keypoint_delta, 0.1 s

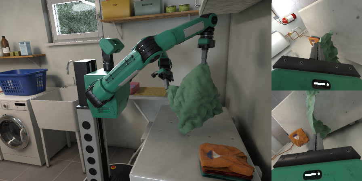R 359 136 1006, -7 100 -2, 59 6 80, 2. L 178 302 1126, -4 65 -76, 67 58 46, 2. Base. Camera 551, -2 26 97, 100 6 0

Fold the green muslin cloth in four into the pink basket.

R506507496506500498498499492 L485478484494506508503511510 B500500500
